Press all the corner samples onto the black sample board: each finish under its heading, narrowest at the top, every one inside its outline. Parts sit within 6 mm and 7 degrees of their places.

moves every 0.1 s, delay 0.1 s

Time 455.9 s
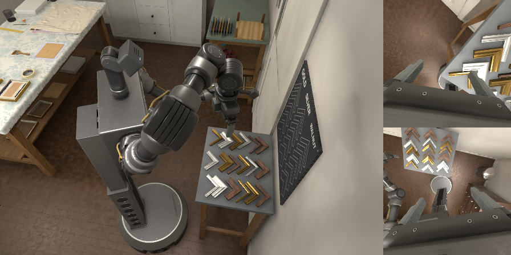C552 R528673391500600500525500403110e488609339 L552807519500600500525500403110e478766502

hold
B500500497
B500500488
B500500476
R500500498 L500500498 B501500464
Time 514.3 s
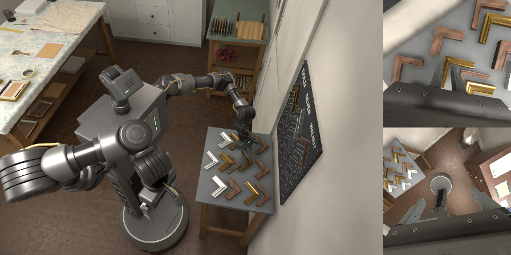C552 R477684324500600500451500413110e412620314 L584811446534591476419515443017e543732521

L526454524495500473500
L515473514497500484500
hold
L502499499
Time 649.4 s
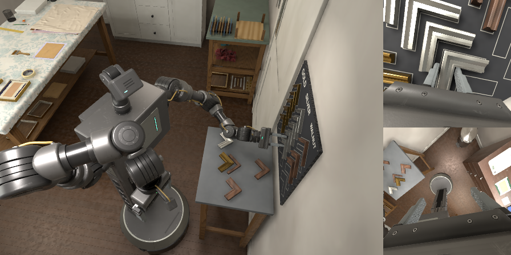C552 R472684322500600500446500416110e408620315 L621765435592481465488571430038e525769512

L473510506500501508500e490496518
L479520505500502515503e493491520
L485530504501503521500e498484522
L488537502502504525504e503479522
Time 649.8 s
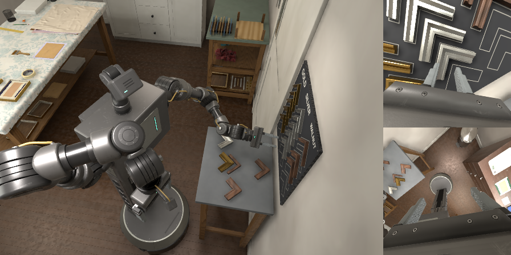C552 R472684322500600500446500416110e408620315 L610771437593495463476568431038e522767518

L490542502503504527500
L491543502503504527500
L492543502503504527500
L493542502504504526500
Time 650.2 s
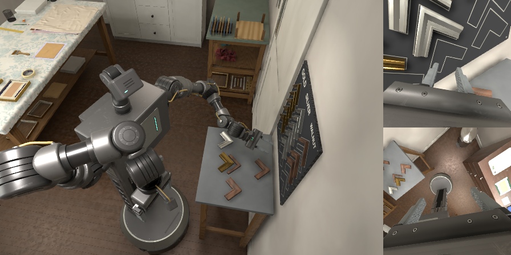C552 R472684322500600500446500416110e408620315 L606788437586530458449556435042e524758526

L494542502505504526500
L494541501506504527500
L496540501507503527500
L497538501508502527500
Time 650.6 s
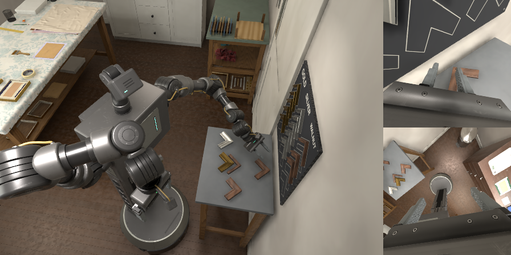C552 R472684322500600500446500416110e408620315 L604805438567561458428538441042e530751527

L498535499509501527500
L498531498509501526500
L500528497510500526500
L501525497511498525500
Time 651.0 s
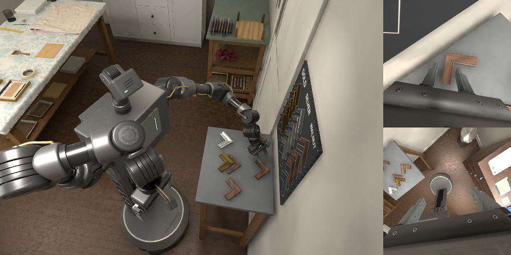C552 R472684322500600500446500416110e408620315 L604819438539585466418516445042e539751514

L501519497510497521500
L500513498508497515500
L499507499505498508500
hold
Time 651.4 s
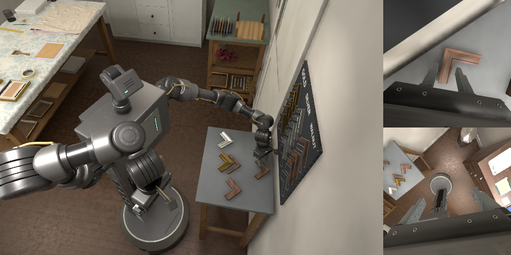C552 R473684322500600500446500416110e408620315 L605826437516596478418500443042e549750495

hold
hold
hold
L500509500
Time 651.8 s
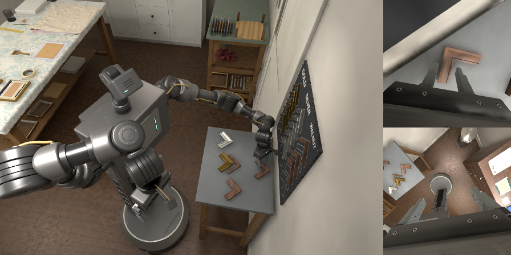C552 R472684323500600500446500416110e408620315 L604827437515597479418500443042e550750492

L500516500
L499516500
L500510500500500500460
L500505501500500500460
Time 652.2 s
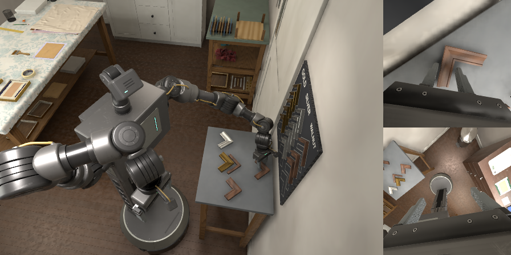C552 R472684322500600500446500416110e408620315 L604832437515597479418500443042e549752491

L500502501500500500460
hold
L500499500500500500470
hold
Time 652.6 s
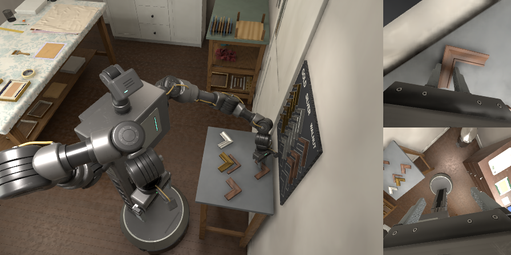C552 R472684322500600500446500416110e408620315 L604833437515597479418500443029e549752491

L500497500
L500485500
L500473499500501499500
L501473498499503492500
L500480495498506484500
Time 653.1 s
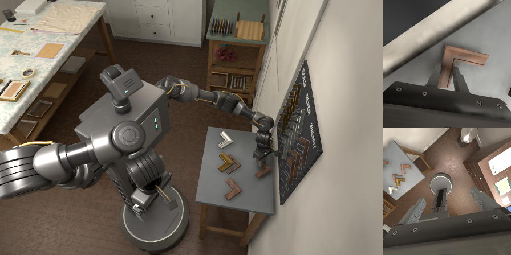C552 R472684322500600500446500416110e408620315 L605827437515596479418501443029e550750492

L499482491496508478500
L499478487495509475500e483502537
L497475483494509474500
L495473480493508474500
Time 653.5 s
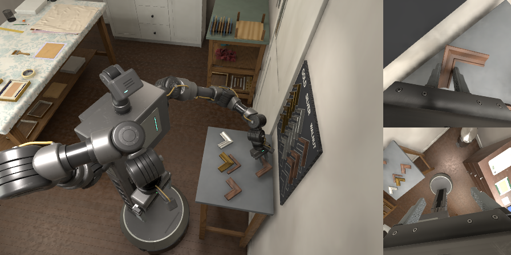C552 R472684322500600500446500416110e408620315 L605819433539588472416522451029e544751506

L494470477492508474500
L493467476491507474500
L491465474491506474500
L490463473490504473500
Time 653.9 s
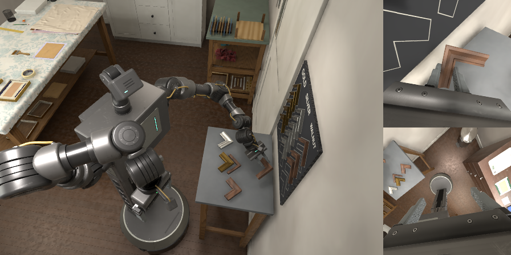C552 R472684322500600500446500416110e408620315 L602806424563565458423547457029e537753516

L490461473489502473500
L490458472488501473500
L490455470488498473500
L491455470488495474500
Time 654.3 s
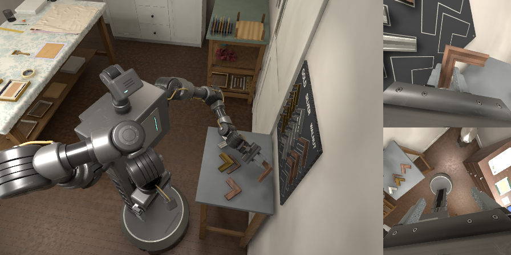C552 R472684322500600500446500416110e408620315 L598790413579532448442565451029e530763514

L496455470489491475500e485539445
L504458472490488477500e489533438
L514469477492487481500e494522442
L521482485494489487500
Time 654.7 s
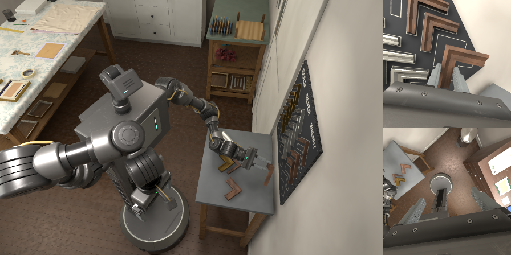C552 R472684322500600500446500416110e408620315 L596772401589495455472572436029e524778494

L516492493497494493500
L506498498
hold
L499500501500500500500
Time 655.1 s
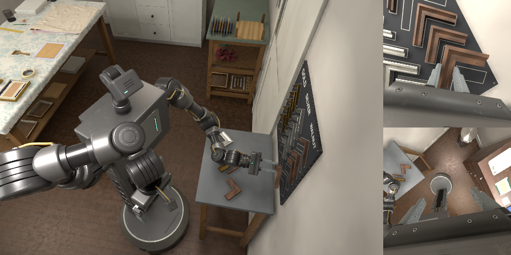C552 R473684322500600500446500416110e408620315 L602767397592482465487571431029e524781482

hold
L505500498
L515500497
L521500497
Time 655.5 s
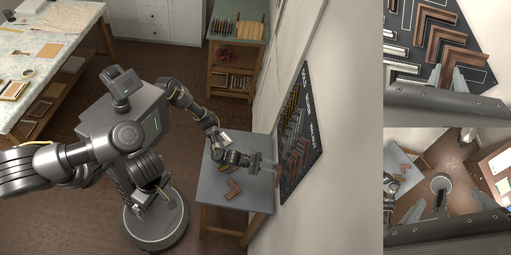C552 R472684322500600500446500416110e408620315 L603767397592482465488571430029e524781481

L520500498
L515500498
L510500498
L505500499
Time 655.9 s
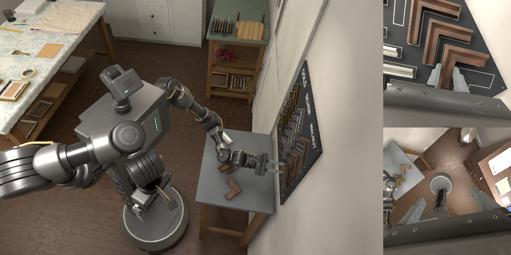C552 R472684322500600500446500416110e408620315 L610768396592482465488571430029e527779479

hold
L500500500
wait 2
L501500500500500500509
L502499499
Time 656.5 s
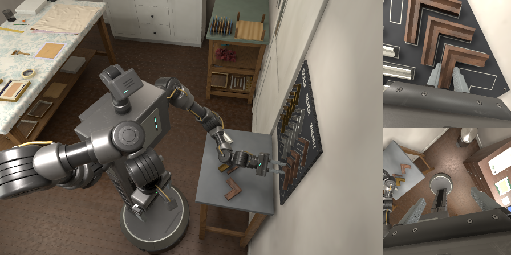C552 R472684322500600500446500416110e408620315 L612768396592482465487571431029e528778479

L502499499
L502500499
L502500500
L502500500500500500509
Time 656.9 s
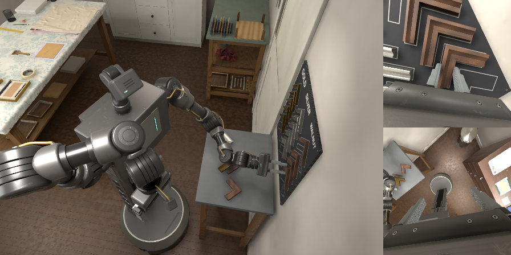C552 R472684322500600500446500416110e408620315 L613767396592482465487571431030e528778478

L503500500
hold
hold
hold
hold
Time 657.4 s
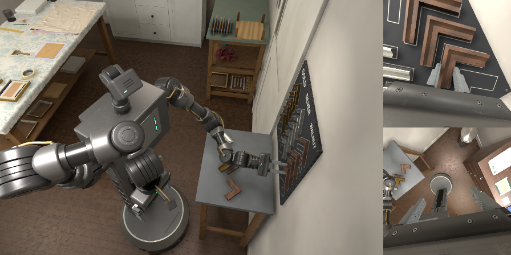C552 R472684322500600500446500416110e408620315 L613767396592482465487571431030e528778478

L501500500500500501510
L501500500500500501508
hold
hold
hold
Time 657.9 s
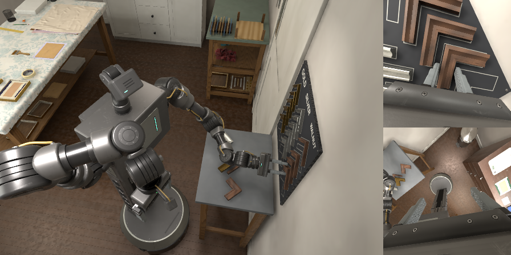C552 R472684322500600500446500416110e408620315 L613768396592483465487571431038e528778478

hold
L486500503
L473501506500500501504
L472508509499503508500
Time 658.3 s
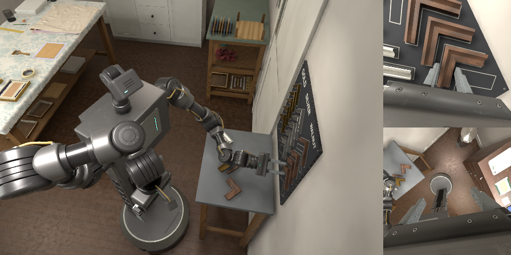C552 R472684322500600500446500416110e408620315 L610768396592483465486571431038e528778479

L478515511499507516507
L483527517499509522500e503487545
L485537523500510524503
L484544528502510526500
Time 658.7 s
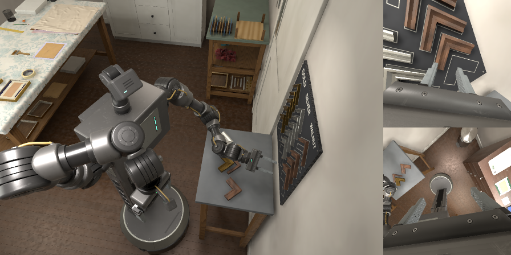C552 R472684322500600500446500416110e408620315 L601776402590504456464564432048e525778491

L481546532504510527500
L477544535506509526500
L473543538507508526500
L467540540508506527500
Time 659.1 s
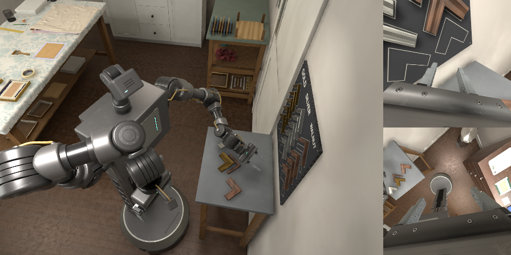C552 R472684322500600500446500416110e408620315 L592794415576538446435549442048e527765514

L463537542510504527500
L458533543512502527500
L454528544512500527500
L450524544513498526500e510466512
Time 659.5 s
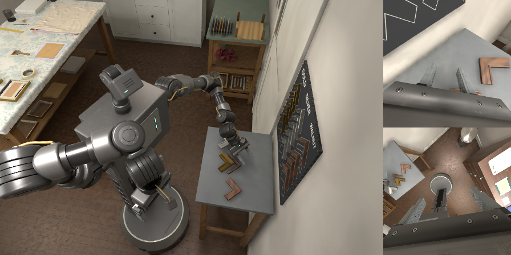C552 R472684322500600500446500416110e408620315 L576809432553569451418528451048e529748529

L448522543514496526500
L448523539514493525500
L452524533513491523500
L465527523511491518500
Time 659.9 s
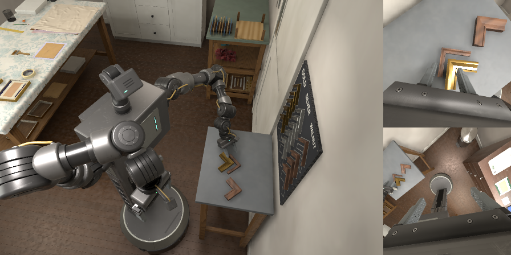C552 R472684322500600500446500416110e408620315 L555818449528591468415508447048e533737533

L479528513508493513500
L490520505505496508500
L497508501
hold
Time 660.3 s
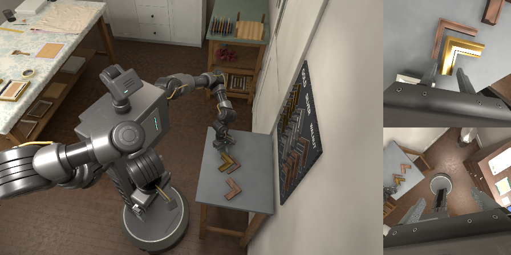C552 R472684322500600500446500416110e408620315 L547827454516597479419500441048e534742529

hold
L500508500
L500516500
L499516500
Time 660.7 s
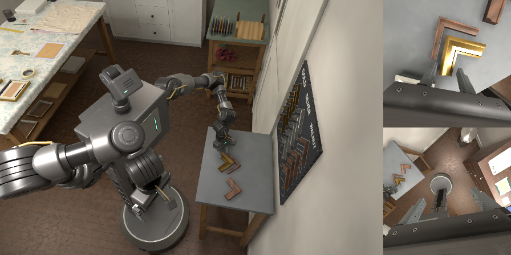C552 R472684322500600500446500416110e408620315 L547829454515597480419500441048e534743528

L500511499499500500460
L500505500499500500460
L500501500500500500460
hold
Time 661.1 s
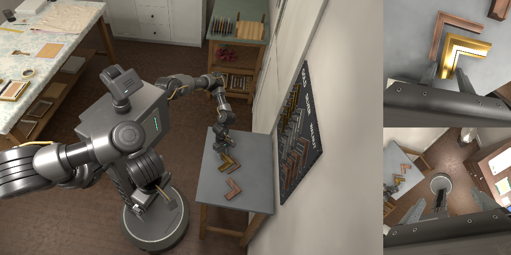C552 R472684322500600500446500416110e408620315 L547833454515597479419500441040e532745528

L500500500500500500464
hold
L500498500
L500485500
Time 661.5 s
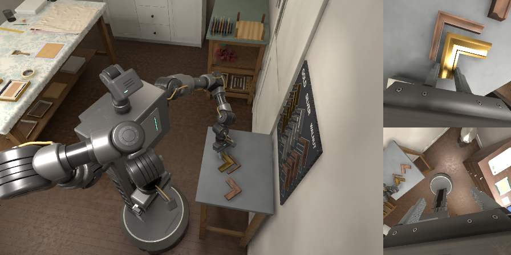C552 R472684322500600500446500416110e408620315 L547833454515597479419500441035e533745528

L503473500500500498500
L519475502497501491500
L539484504493501483500
L557489510491501477500
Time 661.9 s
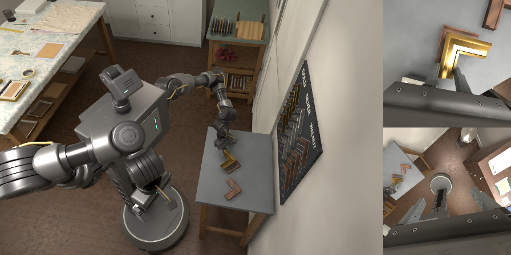C552 R472684322500600500446500416110e408620315 L552824454523595476419505441035e533741530

L569489516491501473500
L574487520492500470500
L572483523492499469500
L565479525493499469500e490502507
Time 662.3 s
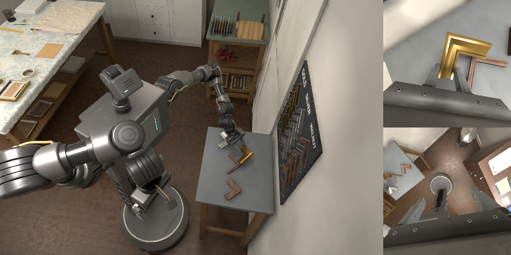C552 R472684323500600500446500416110e408620315 L580820460554577466425527440035e527735539

L557475526494498469500e492508503
L549472528494498468500
L541470528495498468500
L535467529496497468500
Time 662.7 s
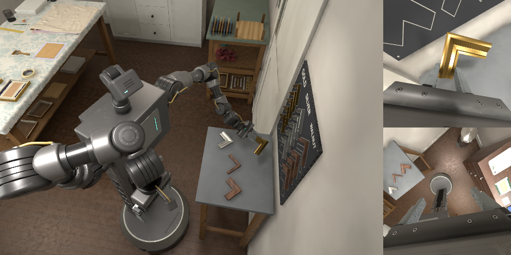C552 R472684322500600500446500416110e408620315 L602810471581544461442550436035e524737541

L529466527497497469500
L523466524497497469500
L519468521498498469500
L515476514499498474500
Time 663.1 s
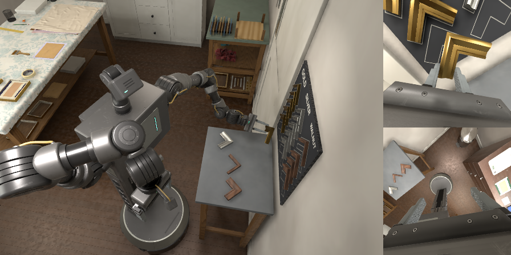C552 R472684322500600500446500416110e408620315 L614796481593504463470566431035e520747538

L512485507499498480500
L506494502499499489500
hold
hold
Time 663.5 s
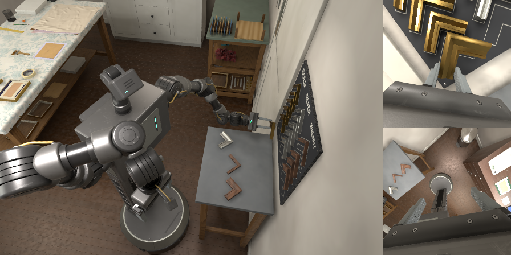C552 R473684322500600500446500416110e408620315 L618790484592482465487571430035e518758531

hold
L509500499
L519501498
L522501497
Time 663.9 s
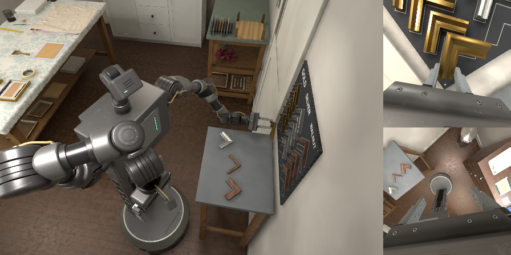C552 R472684322500600500446500416110e408620315 L620790484592482465487571430035e518759530

L519500497
L512499497
L507499498
hold
